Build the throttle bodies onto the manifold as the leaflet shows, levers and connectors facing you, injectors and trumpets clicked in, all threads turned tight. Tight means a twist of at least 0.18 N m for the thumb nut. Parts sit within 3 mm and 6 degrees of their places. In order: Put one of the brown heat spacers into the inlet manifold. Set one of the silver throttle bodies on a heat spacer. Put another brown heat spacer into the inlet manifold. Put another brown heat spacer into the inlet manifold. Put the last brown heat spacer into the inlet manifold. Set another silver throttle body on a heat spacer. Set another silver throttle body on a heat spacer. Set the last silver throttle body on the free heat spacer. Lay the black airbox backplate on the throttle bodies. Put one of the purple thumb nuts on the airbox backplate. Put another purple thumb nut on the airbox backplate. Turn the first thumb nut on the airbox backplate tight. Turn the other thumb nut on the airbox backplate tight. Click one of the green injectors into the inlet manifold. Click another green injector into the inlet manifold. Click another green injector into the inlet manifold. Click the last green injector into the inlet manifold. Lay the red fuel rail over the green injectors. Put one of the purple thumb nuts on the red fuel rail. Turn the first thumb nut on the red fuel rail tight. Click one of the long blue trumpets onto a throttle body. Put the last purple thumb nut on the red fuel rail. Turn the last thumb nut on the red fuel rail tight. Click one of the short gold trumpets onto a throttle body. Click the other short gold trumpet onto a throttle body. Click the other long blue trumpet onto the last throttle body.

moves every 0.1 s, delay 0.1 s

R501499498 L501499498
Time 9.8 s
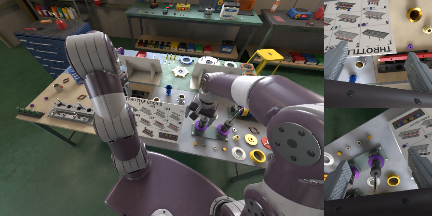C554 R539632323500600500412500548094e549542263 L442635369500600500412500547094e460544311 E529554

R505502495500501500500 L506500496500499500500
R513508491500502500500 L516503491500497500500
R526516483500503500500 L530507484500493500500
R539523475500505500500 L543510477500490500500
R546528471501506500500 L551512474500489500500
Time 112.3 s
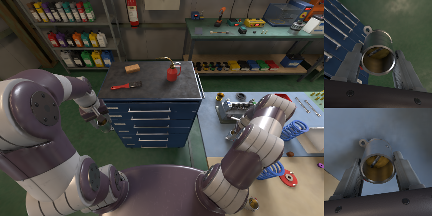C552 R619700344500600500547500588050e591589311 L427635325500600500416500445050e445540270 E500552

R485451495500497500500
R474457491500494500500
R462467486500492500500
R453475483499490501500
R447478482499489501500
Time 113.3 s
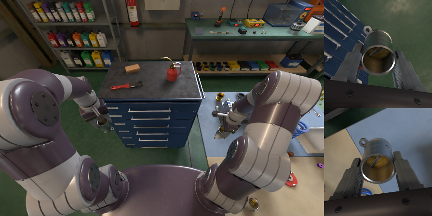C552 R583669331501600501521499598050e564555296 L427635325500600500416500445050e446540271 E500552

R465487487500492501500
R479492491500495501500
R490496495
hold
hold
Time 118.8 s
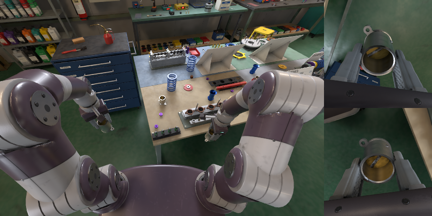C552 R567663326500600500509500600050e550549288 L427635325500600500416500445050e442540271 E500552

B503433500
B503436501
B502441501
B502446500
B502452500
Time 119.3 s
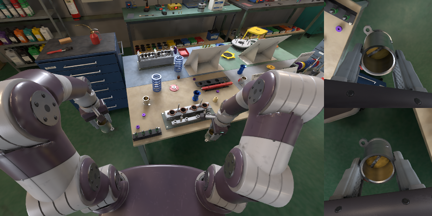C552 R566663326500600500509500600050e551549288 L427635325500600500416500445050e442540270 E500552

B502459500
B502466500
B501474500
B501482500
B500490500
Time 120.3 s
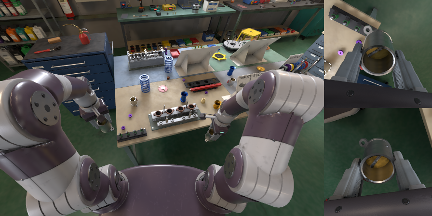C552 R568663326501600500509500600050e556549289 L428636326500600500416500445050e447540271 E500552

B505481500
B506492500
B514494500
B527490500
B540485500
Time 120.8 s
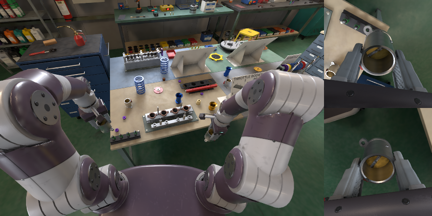C552 R567662327501600501509499600050e555549290 L428636326501600501416501445050e447540272 E500552

B550481500
B556478501
B558476501
B557477500
B553479500
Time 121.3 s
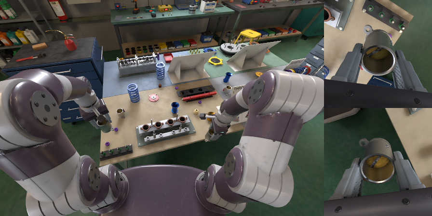C552 R567663326500600500509500600050e553549285 L427636325500600500416500445050e444540267 E500552

B546481500
B537485500
B525490500
B511496500
hold
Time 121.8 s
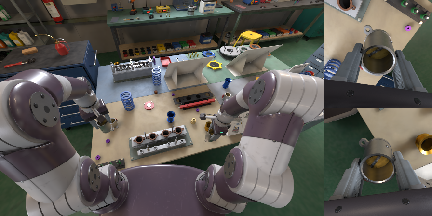C553 R566664325500600500509500600050e553549285 L427636324500600499416499445050e445540267 E500552

hold
hold
hold
hold
hold
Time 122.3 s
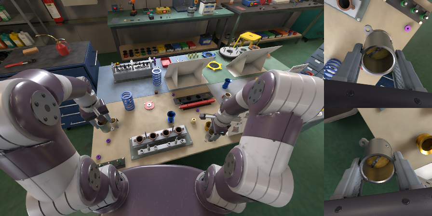C552 R567663326500600500509500600050e554549289 L427636326500600500416500445050e446540271 E500552

hold
hold
L506501500500508500500
L513504503500518500500
L523509506500531500500
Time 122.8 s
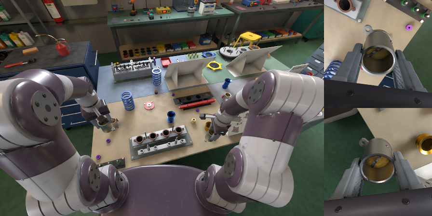C552 R567663326500600500509500600050e554549289 L429636326500600500412499452050e446540271 E500552

L530511507500541499500
L535513507500546499500
L536513508500547499500
L536513508500548499500
L536513509500550499500
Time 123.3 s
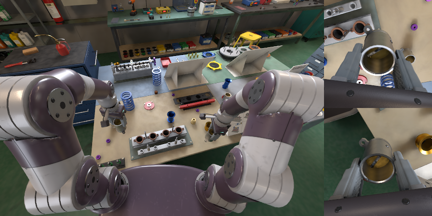C552 R567663326500600500509500600050e554549289 L445643330499600499404499526050e448541276 E500552

L536514509500550499500
L535514508500548499500e512505519
L535513508500547498500e513505518
L535513508500547498500e514507518
L535514508500548499500e516509517
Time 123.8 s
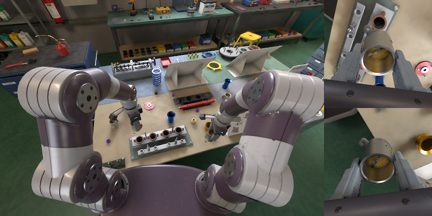C552 R567664326500600500509500600050e554549289 L464651335499600499460500591050e454545285 E500552

L535513507501548499500e517510516
L534513507501546499500e518510515
L531512507500542499500e517511515
L523508505500532499500e513509511
L514505503500521499500e508506506
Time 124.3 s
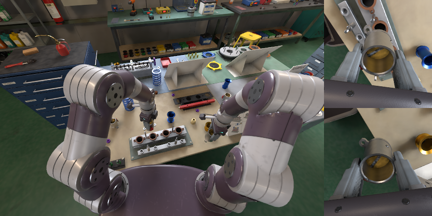C552 R567664326500600500509500600050e554549289 L481659339499600500539501592050e463550294 E500552

L506501501501510499500e504503503
Le502500502
hold
L499499499
L500500499
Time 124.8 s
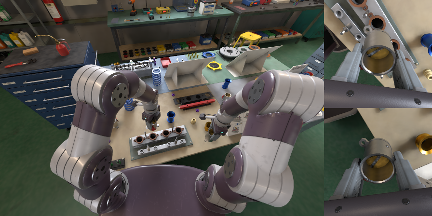C552 R567664326500600500509500600050e554549289 L484660340500600500551500586050e465551296 E500552

L500505499
L500513499
L499524499
L499534498
L500537498
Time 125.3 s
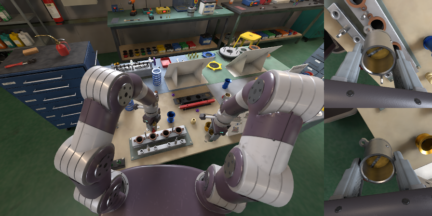C552 R567664326500600500509500600050e554549289 L484668340500600500550500586050e467554299 E500552

L500534499
L500524499
L500514498500499500500
L500506498
hold
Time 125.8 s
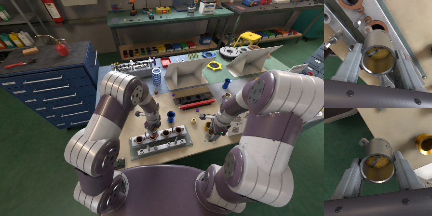C552 R567664326500600500509500600050e554549289 L485682339500600500550500587050e470563307 E500552

hold
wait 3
L498499500
hold
L498499499
hold
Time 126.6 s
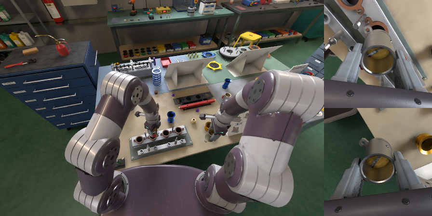C552 R567664326500600500509500600050e554549289 L484682340500600500550500587050e470564308 E500552

hold
L497503499
L494508499500500499500
L495509499
L497508499
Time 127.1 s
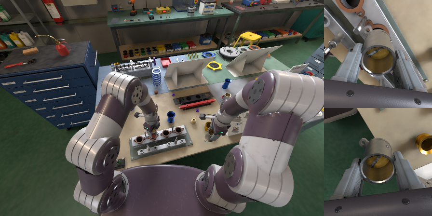C552 R567664326500600500509500600050e554549289 L483684340501600500550500587050e470565309 E500552

L498507499
L499507498
L500508498
L500509499
L499506500
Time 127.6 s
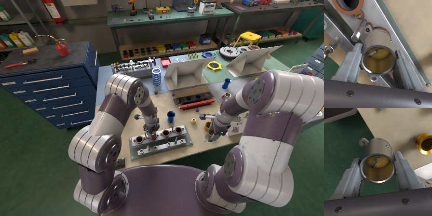C552 R567664326500600500509500600050e554549289 L483690340501600500550500587050e471569312 E500552

hold
L499499499501500500500
hold
hold
L499499499500500500512
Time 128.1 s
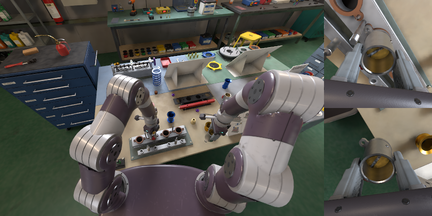C552 R567664326500600500509500600050e554549289 L482691340501600501550499587050e471570313 E500552

hold
hold
hold
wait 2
L500489499
L498477500500499500500
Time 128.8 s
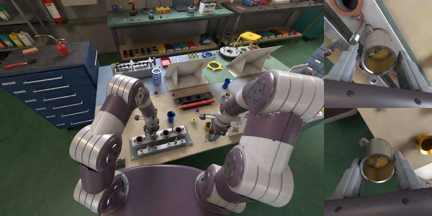C552 R567664326500600500509500600050e554549289 L482690339501600500550499587062e471569312 E500552

L492465502500494500500
L483462505500487500512
L468473510499475500500
L453489514499463500500
L445498517499457500500
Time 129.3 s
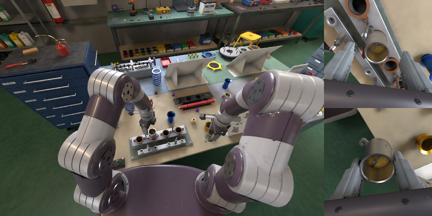C552 R567664326500600500509500600050e554549289 L475676342501600501532499595074e464560306 E500552

L443499518500455501500
L442499519500453501500
L441499519500452501500
L441500518500453501500
L442500518500454501500
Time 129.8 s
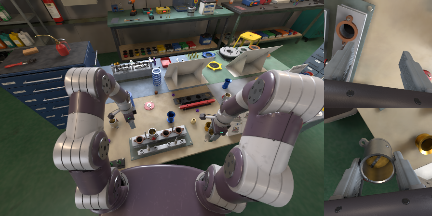C552 R567664326500600500509500600050e554549289 L447675352502600500452501588074e447562311 E500552

L441500518500453501500
L441500519500453502500
L443501518500454502500
L447504516500457501500
L461515512500468501500
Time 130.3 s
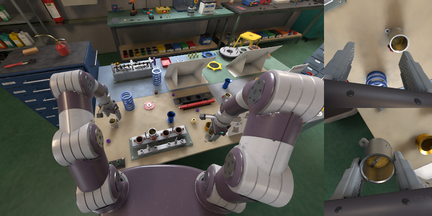C552 R567664326500600500509500600050e554549289 L417675362501600500403501523074e431569315 E500552

L476526507500481501500
L489528503500491501500
L496523500501497501500
L500513499
hold
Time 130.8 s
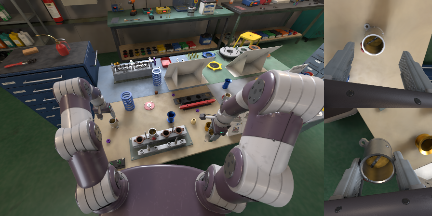C552 R567664326500600500509500600050e555549288 L405686366500600500401500490074e423580321 E500552

hold
hold
hold
hold
L501505501
L502512504500499500500
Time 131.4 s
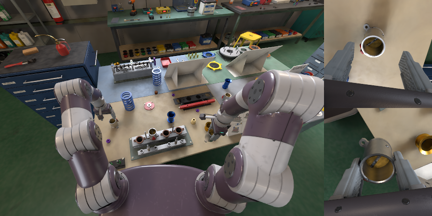C552 R567664326500600500509500600050e555549289 L405688366500600500401500490074e423580321 E500552

L503521508
L504526509500499500500
L503526506
L502522502
L501519499
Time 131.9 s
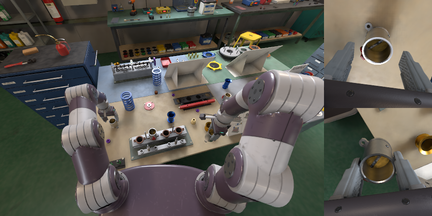C552 R567664326500600500509500600050e555549288 L406701370500600499401500488074e423592326 E500552

L500517499
L500511499
hold
hold
hold
hold
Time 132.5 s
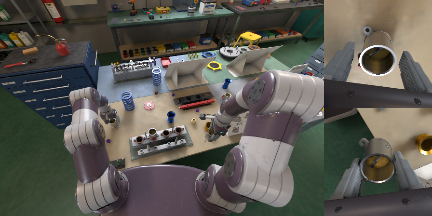C552 R567664326500600500509500600050e554549288 L406706370500600500401500488074e422596327 E500552

hold
L501499499
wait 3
L500499499500500500460
L500499499500500500460
L500499499500500500460
L500499499500500500490
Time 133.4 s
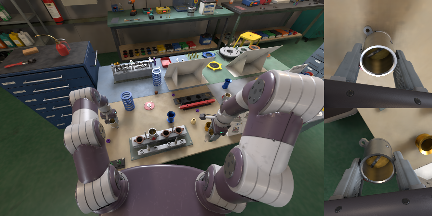C552 R567664326500600500509500600050e555549288 L407706370500600500401500488050e423596327 E500552

L500499499500500500490
L500499499500500500490
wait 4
R491497505500503500500 L500489499
R480495513500507500500 L500477499
R466493524500511500500 L501459498
R455491532500515500500 L503448493
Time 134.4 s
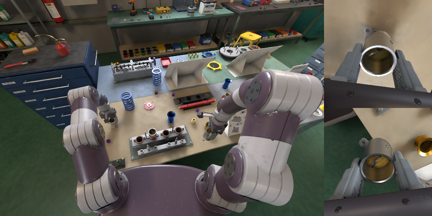C552 R563663328501600500514500599050e553549289 L407702370500600500401500488050e423593326 E500552

R449490535501517501500 L506448483500500500500
R448491535501517501500 L511457472
R452495533501515501500 L516466460
R459502528501513501500 L520472451
R471517520501510501500 L522474445
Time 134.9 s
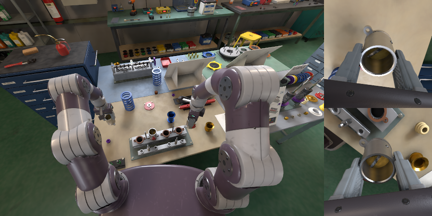C552 R536659347501600499543500590050e539554301 L412678357500600501401500488050e429566311 E500552

R483532511501506501500 L522474444
R493542504501503501500 L522476447
R498543500 L520479452
R501533499 L515484463
R501521499e499509506 L509489476e506487485
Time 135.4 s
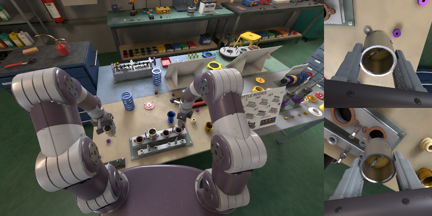C552 R529676352500600499550501587050e536564311 L421667333500600501401500488050e436553295 E500552

R500510499 L504495488
hold
hold
L501498499
hold
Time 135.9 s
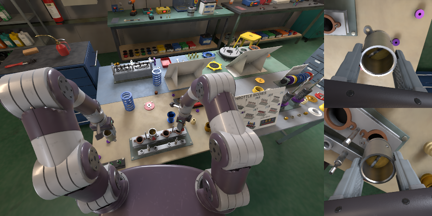C552 R529683352500600500550500587050e535568314 L424665327500600500401500488050e437550291 E500552

R501499499
R502499499
hold
R501499499
L501498498
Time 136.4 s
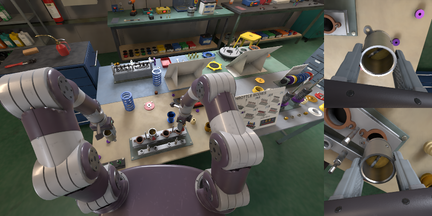C552 R529683352500600500550500587050e536568314 L424665327500600500401500488050e437550291 E500552

hold
hold
R496502500
R492506500501501500500
R493507499
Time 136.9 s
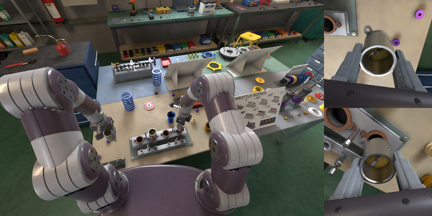C552 R527684352500600500550500586050e534569315 L424665326500600500401500488050e437549291 E500552

R497506499
R500506499
R501506499
R500508499
R500509499
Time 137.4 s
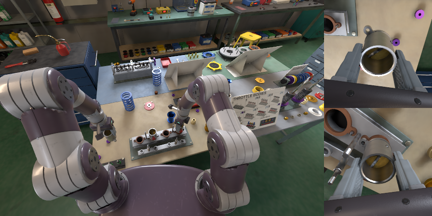C552 R527688352500600500551500586050e534571316 L424665326500600500401500488050e437549290 E500552

R501506499
R501501499
hold
hold
R500500499500501500512
hold
